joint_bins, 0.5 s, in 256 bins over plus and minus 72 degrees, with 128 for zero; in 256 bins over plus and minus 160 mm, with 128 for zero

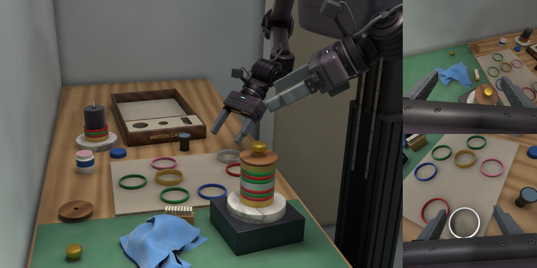R joints -20 40 -53 124 35 -41 -167, 345 -84 75, 68 21 -70, 29 -96 0, 82. L joints -19 47 43 122 -74 2 -123, 458 333 323, 67 -51 -54, -61 -79 -1, 110. Torso joints 822. Base. Camera 922 1054 587, -37 -85 -37, -91 40 0

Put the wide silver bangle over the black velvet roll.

127 126 124 126 133 131 124 190 128 128 128 128 128 128 128 255 128 128 128 128
